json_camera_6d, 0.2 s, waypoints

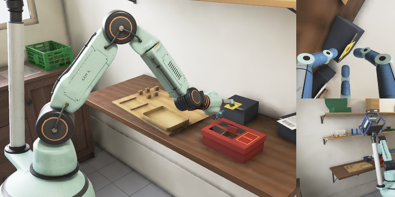R 313 31 1317, 69 11 71, 27 -95 -12, 37, tips 0 -27 146, 23 13 147, -23 13 147. Base. Camera 675, -5 -91 -41
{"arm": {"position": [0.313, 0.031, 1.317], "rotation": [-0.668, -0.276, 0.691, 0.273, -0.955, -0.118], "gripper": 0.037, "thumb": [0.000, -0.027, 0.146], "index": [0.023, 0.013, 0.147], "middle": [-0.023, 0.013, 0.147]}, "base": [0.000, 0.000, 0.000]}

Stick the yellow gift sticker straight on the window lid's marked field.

{"arm": {"position": [0.328, 0.035, 1.329], "rotation": [-0.673, -0.273, 0.687, 0.261, -0.957, -0.125], "gripper": 0.028, "thumb": [0.000, -0.022, 0.146], "index": [0.018, 0.010, 0.147], "middle": [-0.018, 0.010, 0.147]}, "base": [0.000, 0.000, 0.000]}
